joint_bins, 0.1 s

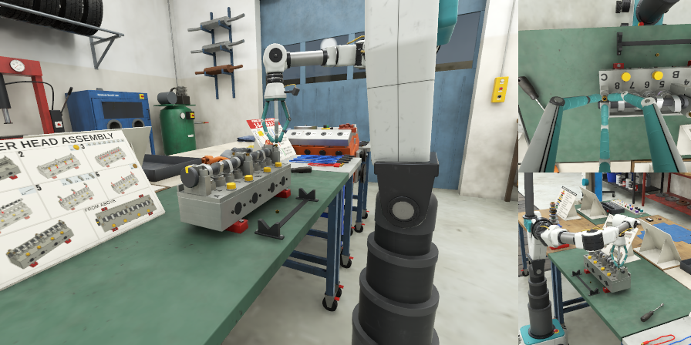R joints 125 69 -119 108 -80 87 155, 451 -320 983, 0 0 -100, 48 88 0, 15, tips 0 -14 199, 12 7 200, -12 7 200. Torso joints 327. Base. Camera -12 522 1083, 53 -82 -23, -84 -54 -4

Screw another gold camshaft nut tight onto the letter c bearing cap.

125 128 131 129 126 129 85 15 128 127 128 128 128 128 128 128 128 128 128 128 128
